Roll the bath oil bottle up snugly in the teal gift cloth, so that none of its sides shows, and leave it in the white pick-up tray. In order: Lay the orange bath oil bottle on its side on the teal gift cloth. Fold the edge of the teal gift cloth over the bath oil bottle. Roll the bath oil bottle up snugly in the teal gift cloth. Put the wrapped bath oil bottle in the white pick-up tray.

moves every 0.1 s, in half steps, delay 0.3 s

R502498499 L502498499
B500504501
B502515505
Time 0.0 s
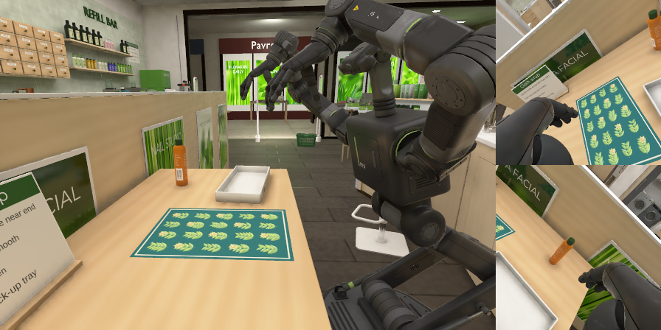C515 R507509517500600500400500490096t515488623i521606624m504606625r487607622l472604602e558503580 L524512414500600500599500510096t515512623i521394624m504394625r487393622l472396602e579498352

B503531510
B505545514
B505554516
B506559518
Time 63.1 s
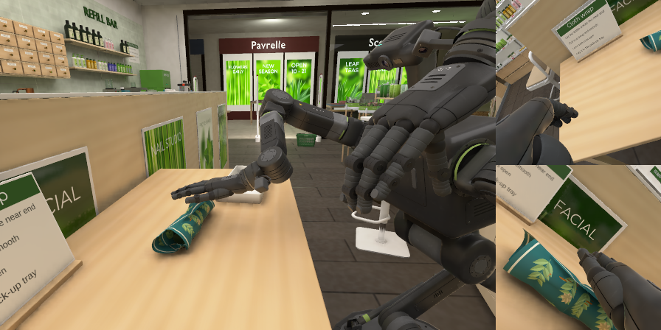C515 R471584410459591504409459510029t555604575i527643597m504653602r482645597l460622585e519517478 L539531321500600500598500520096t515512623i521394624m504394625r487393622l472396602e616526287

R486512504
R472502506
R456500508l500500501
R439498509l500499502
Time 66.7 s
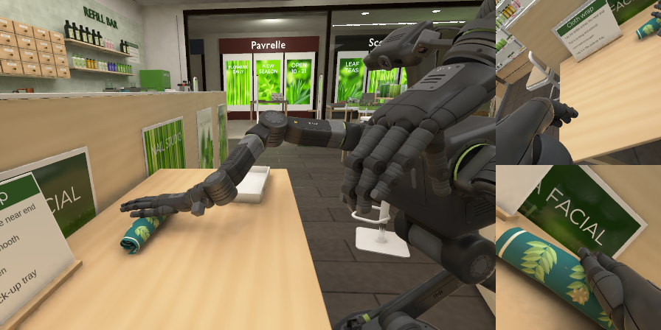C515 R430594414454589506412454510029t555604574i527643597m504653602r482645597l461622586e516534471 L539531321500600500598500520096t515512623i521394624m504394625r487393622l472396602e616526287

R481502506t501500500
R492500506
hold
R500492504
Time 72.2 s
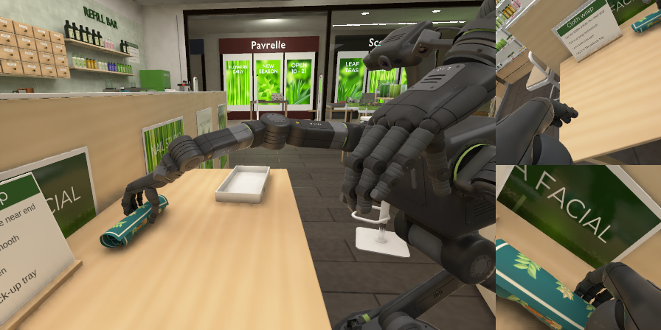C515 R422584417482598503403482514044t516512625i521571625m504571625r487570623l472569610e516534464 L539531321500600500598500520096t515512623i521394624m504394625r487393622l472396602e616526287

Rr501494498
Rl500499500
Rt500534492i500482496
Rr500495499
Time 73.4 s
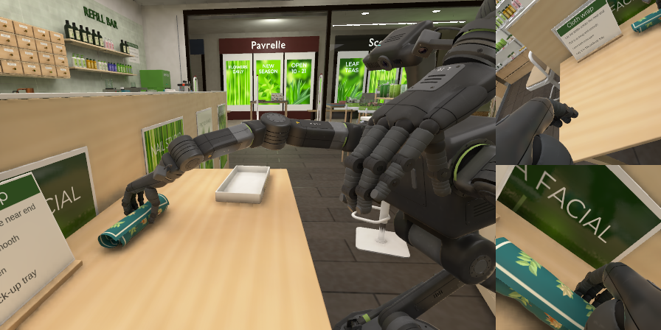C515 R423584417483598503403482514043t518513625i521572626m504571625r487569622l473566610e516534464 L539531321500600500598500520096t515512623i521394624m504394625r487393622l472396602e616526287

R503464503
R503476503
hold
hold
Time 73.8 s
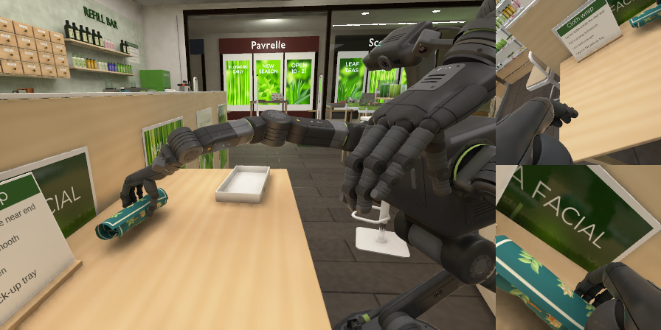C515 R422578417482598503403482514043t518513625i521572626m504571626r487569622l473565610e517531463 L539531321500600500598500520096t515512623i521394624m504394625r487393622l472396602e616526287

hold
hold
hold
hold
hold
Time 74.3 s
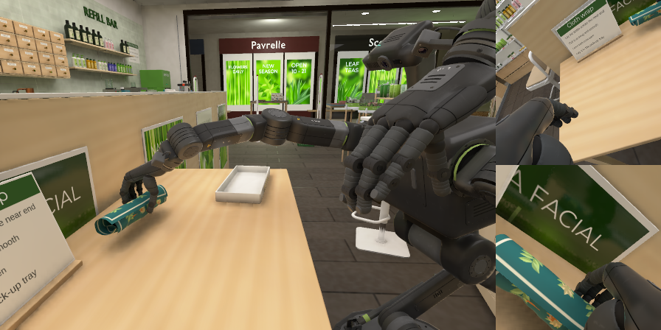C515 R422576417482598503403482514043t518513625i521572626m504571626r487569622l473565610e517530463 L539531321500600500598500520096t515512623i521394624m504394625r487393622l472396602e616526287

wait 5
R506494504
R522486510
R543476519500498500500
R567464530
R582462539499498498500
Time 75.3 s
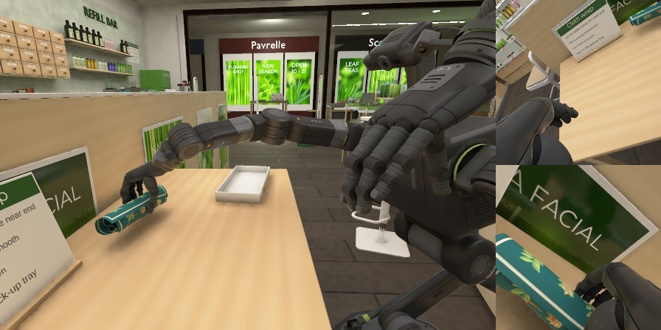C515 R423576417483598503403482514043t518513625i521572626m504571626r487569622l473565610e517530464 L539531321500600500598500520096t515512623i521394624m504394625r487393622l472396602e616526287

R585468555497498499500
R578478569499496498500
R570486581
R564490588
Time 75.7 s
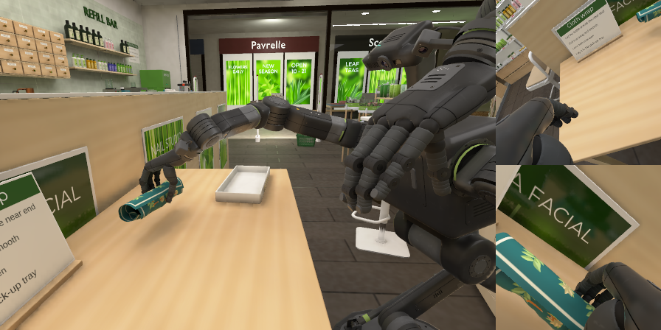C515 R436570423482598502402482513043t518513625i521572626m504571626r487569622l473565610e518521479 L539531322500600500598500520096t515512623i521394624m504394625r487393622l472396602e616526287

R564494592499498498500e541486600
R564494594
R565494590499496498500
R563494591
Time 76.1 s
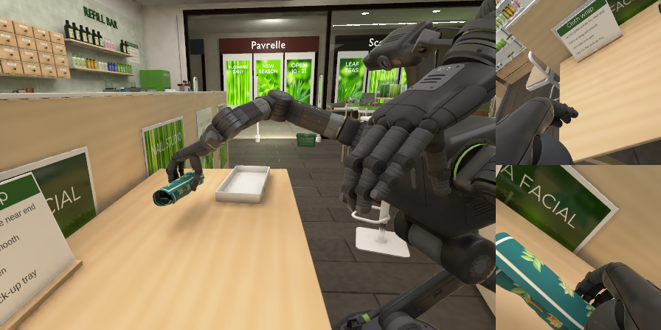C515 R448568436482598502402482511043t518513625i521572626m504571626r487569622l473565610e523516501 L539531322500600500598500520096t515512623i521394624m504394625r487393622l472396602e616526287

R563494591
R563494591500498500500
R563494591
R562494589502496499500
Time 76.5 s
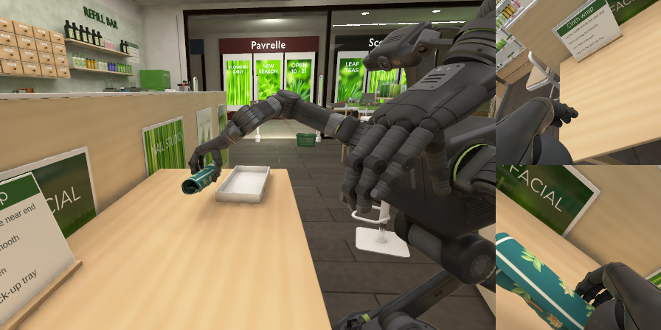C515 R462568457482598501402482509043t518513625i521572626m504571626r487569622l473565610e534516521 L539531322500600500598500520096t515512623i521394624m504394625r487393622l472396602e616526287

R565494590
R564496588
R564496588499498498500
R560500585
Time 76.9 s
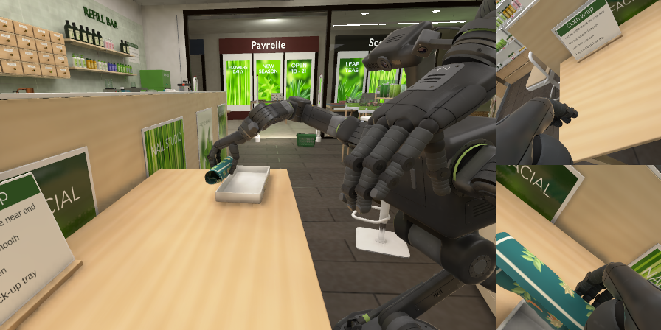C515 R475567475482598501402482507043t518513625i521572626m504571626r487569622l473565610e548522539 L539531322500600500598500520096t515512623i521394624m504394625r487393622l472396602e616526287

R554508575499498498500
R544514562
R532520543
R521520528
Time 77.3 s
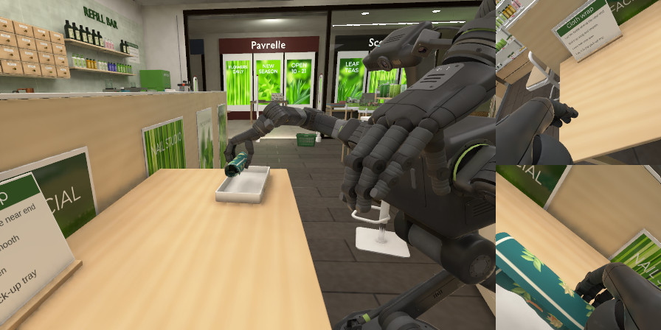C515 R487567492483598500402483506043t518513625i521572626m504571626r487569622l473565610e566534552 L539531322500600500598500520096t515512623i521394624m504394625r487393622l472396602e615526287

R513512514
hold
hold
hold
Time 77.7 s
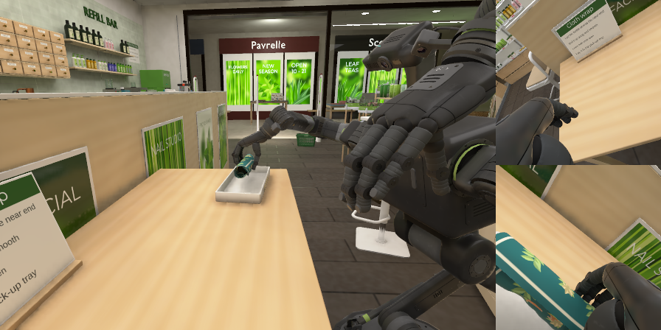C515 R493572500483599500402483506043t518513625i521572626m504571626r487569622l473565610e578544556 L539531322500600500598500520096t515512623i521394624m504394625r487393622l472396602e615526287

hold
hold
R501496497
hold
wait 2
